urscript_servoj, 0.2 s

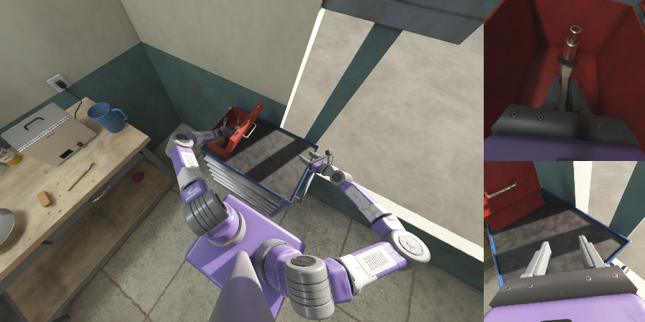R joints 48 78 55 98 120 -12 -40, 569 -41 163, 46 74 -50, 85 -53 -1, 55. L joints 66 77 40 74 -27 -7 128, 584 460 25, 79 0 -61, 0 -100 0, 20. Torso joints 325. Camera 21 33 954, 37 24 -90, 54 -84 0
servoj([0.8431, 1.3612, 0.9660, 1.7089, 2.0971, -0.2028, -0.6910]) # right
rq_move(105) # right
servoj([1.1502, 1.3491, 0.6944, 1.2951, -0.4640, -0.1200, 2.2383]) # left
rq_move(200) # left
set_torso([0.325])

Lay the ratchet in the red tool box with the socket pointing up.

servoj([0.8439, 1.3597, 0.9658, 1.7111, 2.0970, -0.2017, -0.6903]) # right
servoj([1.1533, 1.3494, 0.6961, 1.2994, -0.4658, -0.1233, 2.2371]) # left
rq_move(148) # left
